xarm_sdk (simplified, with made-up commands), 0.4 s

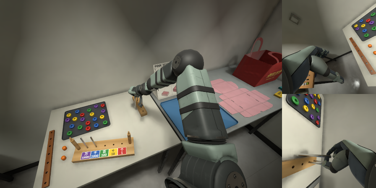R 610 -386 164, 28 -37 -89, 89 44 10, 0, tips 15 29 90, 16 45 92, 6 37 55, -9 34 50. L 541 288 308, -1 1 -100, -99 -13 0, 81, tips 13 10 103, 18 -89 104, 3 -89 105, -11 -90 102. Base. Head -38 42. Camera 121 -53 711, 58 -46 -67, -62 -78 0
right.set_servo_cartesian([609.8, -386.2, 164.0, 173.7, 27.0, 113.2])
right.set_gripper_position(0)
right.move_thumb(14.9, 28.8, 90.1)
right.move_index(15.7, 44.6, 91.9)
right.move_middle(5.8, 37.1, 55.5)
right.move_ring(-8.6, 33.9, 49.7)
left.set_servo_cartesian([541.4, 287.6, 308.3, 179.8, 0.6, -82.6])
left.set_gripper_position(850)
left.move_thumb(12.6, 10.3, 103.3)
left.move_index(17.8, -89.0, 104.3)
left.move_middle(3.4, -89.5, 105.3)
left.move_ring(-10.6, -90.1, 102.1)
base.move(0.0, 0.0, 0.0)
head.move(-38.4, 41.8)

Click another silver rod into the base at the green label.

right.set_servo_cartesian([575.9, -293.0, 170.2, 173.9, 26.8, 124.9])
right.move_thumb(15.7, 32.9, 89.1)
right.move_index(16.7, 41.6, 90.9)
right.move_middle(4.8, 37.2, 54.9)
right.move_ring(-8.6, 35.6, 49.0)
left.set_servo_cartesian([541.2, 288.1, 308.3, 179.8, 0.6, -82.6])
base.move(0.0, 0.2, 0.0)
